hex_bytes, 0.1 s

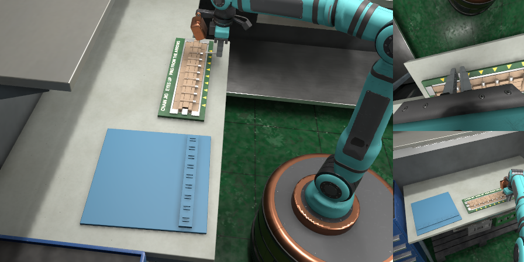R 126 845 1182, 0 100 -1, -10 -1 -100, 9. Camera 896, 4 73 68, 100 -5 0

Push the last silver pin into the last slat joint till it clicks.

7DA7A284C800800800FFA
